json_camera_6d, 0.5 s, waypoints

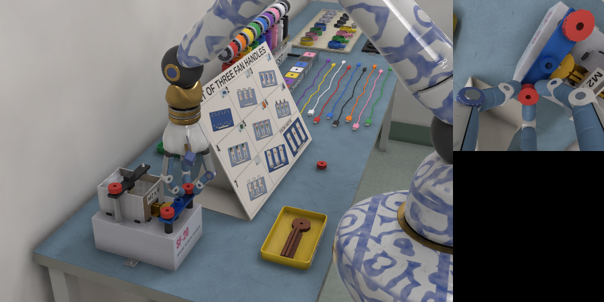R -76 70 1077, 0 87 49, -93 -18 32, 19, tips 0 -18 146, 15 8 146, -15 10 146. Base. Camera 714, 0 -87 -49
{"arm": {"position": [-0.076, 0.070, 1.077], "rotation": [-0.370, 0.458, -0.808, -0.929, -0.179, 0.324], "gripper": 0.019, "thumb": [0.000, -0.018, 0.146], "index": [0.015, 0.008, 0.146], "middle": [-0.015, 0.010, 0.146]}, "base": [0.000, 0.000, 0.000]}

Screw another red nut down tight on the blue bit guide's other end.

{"arm": {"position": [-0.076, 0.069, 1.077], "rotation": [-0.991, 0.073, -0.116, -0.136, -0.495, 0.858], "gripper": 0.004, "thumb": [0.000, -0.002, 0.138], "index": [-0.006, -0.004, 0.133], "middle": [0.005, -0.004, 0.133]}, "base": [0.000, 0.000, 0.000]}
